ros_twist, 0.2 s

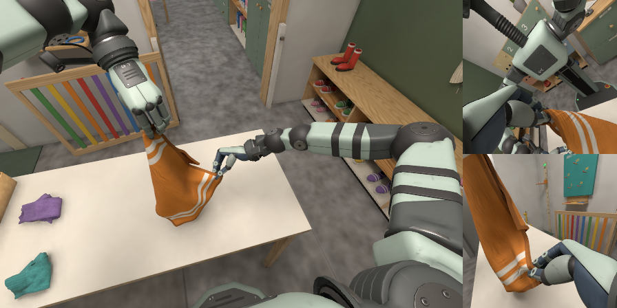R 458 -60 174, -47 68 -57, 83 56 -1, 0, tips 13 31 105, 18 41 105, 3 38 105, -10 38 102. L 422 51 421, -6 -6 -100, 91 42 -8, 0, tips 12 -35 105, 18 -43 106, 2 -42 106, -11 -38 102. Base. Head -15 52. Camera 128 -21 694, 59 -16 -79, -26 -97 0

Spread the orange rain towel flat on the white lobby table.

right_twist: {linear: {x: -0.005, y: -0.049, z: 0.040}, angular: {x: -0.27, y: -0.20, z: -0.39}}
right_gripper: {position: 0.000}
right_thumb: {thumb_x: 0.000, thumb_y: 0.000, thumb_z: 0.000}
right_index: {index_x: 0.000, index_y: 0.000, index_z: 0.000}
right_middle: {middle_x: 0.000, middle_y: 0.000, middle_z: 0.000}
right_ring: {ring_x: 0.000, ring_y: 0.000, ring_z: 0.000}
left_twist: {linear: {x: 0.007, y: 0.021, z: -0.020}, angular: {x: -0.07, y: 0.21, z: 0.63}}
left_gripper: {position: 0.000}
left_thumb: {thumb_x: 0.000, thumb_y: 0.000, thumb_z: 0.000}
left_index: {index_x: 0.000, index_y: 0.000, index_z: 0.000}
left_middle: {middle_x: 0.000, middle_y: 0.000, middle_z: 0.000}
left_ring: {ring_x: 0.000, ring_y: 0.000, ring_z: 0.000}
cmd_vel: {linear: {x: 0.000, y: 0.000}, angular: {z: 0.00}}
head: {pan: 0.00, tilt: 0.00}
